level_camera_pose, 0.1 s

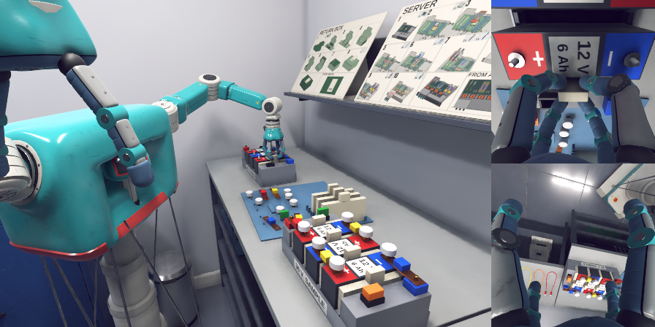R -150 66 207, -1 100 0, 27 0 96, 126, tips 0 -73 123, 72 0 123, 0 72 123, -72 0 123. L 98 367 1139, 0 100 -1, 49 1 87, 23, tips 0 19 122, 19 0 122, 0 -18 122, -18 0 123. Base. Camera 1341, -2 32 95, 100 7 0
R462516302499600500527500596126t500500500i500500500m500500500r500500500 L524592535500600499549501587023t500500500i500500500m500500500r500500500 B500500500

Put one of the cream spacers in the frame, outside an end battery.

L524592535500600499549501587031t500504500i504500500m500495500r495500500
